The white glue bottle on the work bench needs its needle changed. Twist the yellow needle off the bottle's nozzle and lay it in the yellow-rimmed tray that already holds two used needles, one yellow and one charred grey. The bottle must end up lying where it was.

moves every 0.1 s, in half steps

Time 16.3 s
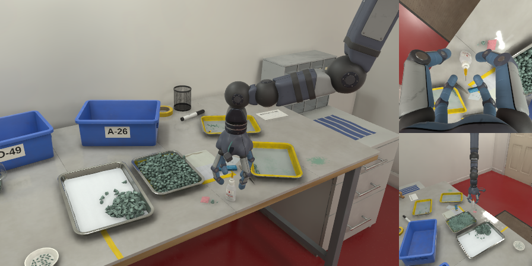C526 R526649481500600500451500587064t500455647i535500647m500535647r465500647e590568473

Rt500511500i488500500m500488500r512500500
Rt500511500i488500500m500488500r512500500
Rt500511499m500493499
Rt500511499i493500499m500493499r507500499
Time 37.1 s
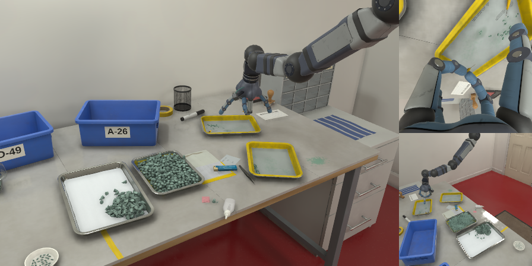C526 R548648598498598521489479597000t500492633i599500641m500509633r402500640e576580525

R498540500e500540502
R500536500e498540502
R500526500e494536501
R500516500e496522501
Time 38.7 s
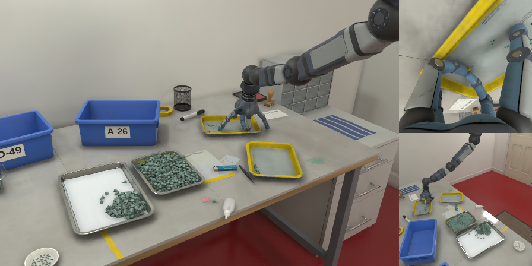C526 R549667601498598520488480597000t500492633i599500641m500509633r402500640e577584531

hold
hold
R502502500m500497498
R502504500t500501499m500499499
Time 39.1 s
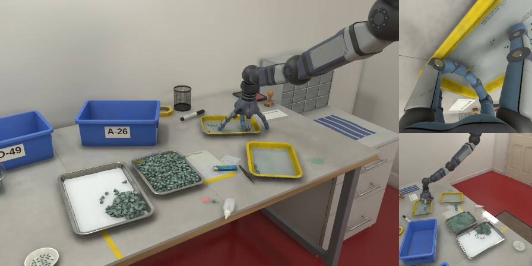C526 R548667601497598520488480597000t500492633i600500641m500509633r402500640e577583531

R500506500t500499500m500501500
hold
Rt500499500m500501500
Rt500498500m500502500
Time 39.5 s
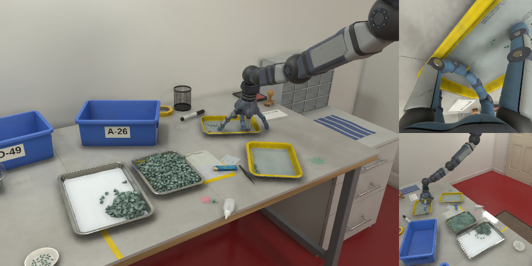C526 R548667601497598520488480597002t500491633i600500640m500510633r401500640e577583532

Rt500497500m500503500
R502500498t500493500i503500498m500506500r497500498
R502492498i509500494r491500494
R500480498i510500492r488500492
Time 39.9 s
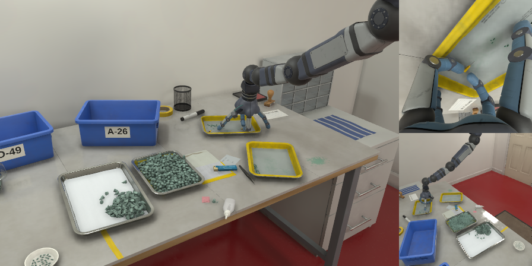C526 R549667601497598520488480597013t500486632i603500638m500514633r399500639e577584531

R498468498i511500491r491500494
R500458500i505500496r493500495
R502452500r495500496
R500452500
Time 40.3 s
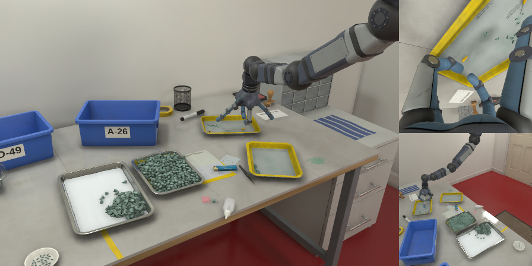C526 R549658601497598520488480597016t500484632i611500633m500516633r388500631e577587528

R498470500i504500496
hold
Rr499500499
Ri504500496
Ri504500496
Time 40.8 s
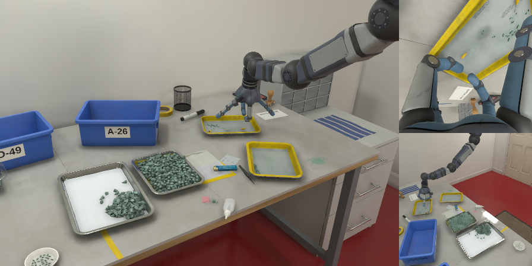C526 R549655601497598520488480597016t500484633i611500632m500516633r386500630e576586528

R500494500
R500484500e500486498
R498472500e500472498
R500462500e500462498
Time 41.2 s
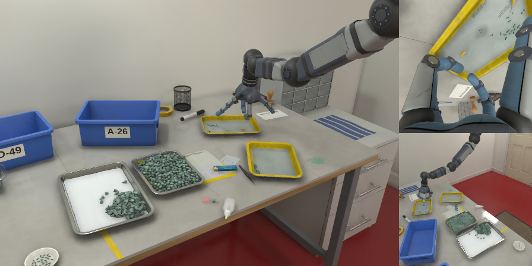C526 R548651601497598520488480597016t500484633i611500632m500516633r386500629e575583528

R500454500e498460498
R500450500e496458499
R500454500e498460498
R500462500e500462498
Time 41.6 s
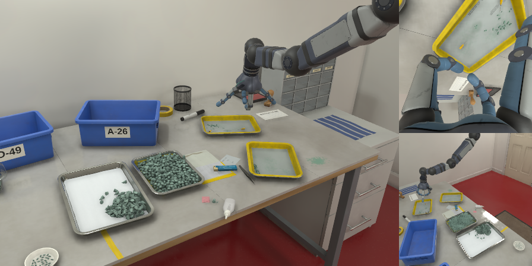C526 R548641601497598520488480597016t500484633i611500632m500516633r386500629e575574528

R500468500e502464498
R500464500e500462498
R500462500e500462498
R500462500e500462498
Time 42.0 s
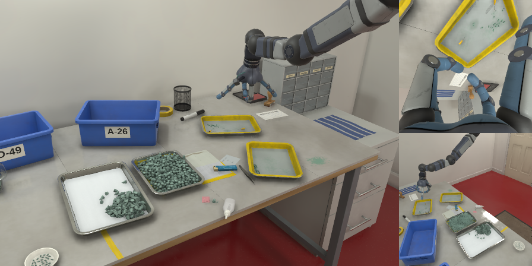C526 R548634601498598520488480597016t500484633i611500632m500516633r386500629e575566528

R500464500e502464498
R500464500e502464498
R500464500e502464498
R502462500e500462498
